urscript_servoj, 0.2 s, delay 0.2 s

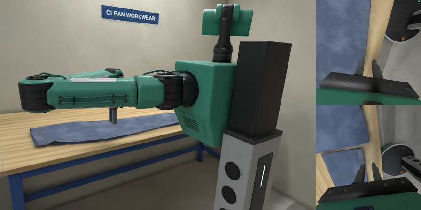R joints 67 79 -63 132 90 -96 -38, 404 -356 904, 0 1 -100, -100 -1 0, 22. L joints 86 74 -83 136 -89 93 -27, 395 312 904, 1 1 -100, -100 -1 -1, 22. Torso joints 543. Base. Camera -531 705 1248, 79 -55 -25, -56 -83 5
servoj([1.1682, 1.3709, -1.0981, 2.3115, 1.5642, -1.6716, -0.6587]) # right
rq_move(204) # right
servoj([1.5014, 1.2856, -1.4569, 2.3745, -1.5612, 1.6216, -0.4752]) # left
rq_move(204) # left
set_torso([0.543])
set_base([0.000, 0.000, 0.0000])

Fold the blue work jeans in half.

servoj([1.1697, 1.3515, -1.0980, 2.3168, 1.5612, -1.6784, -0.6363]) # right
servoj([1.5018, 1.2845, -1.4564, 2.3748, -1.5606, 1.6221, -0.4737]) # left
set_base([0.000, -0.006, 0.0000])
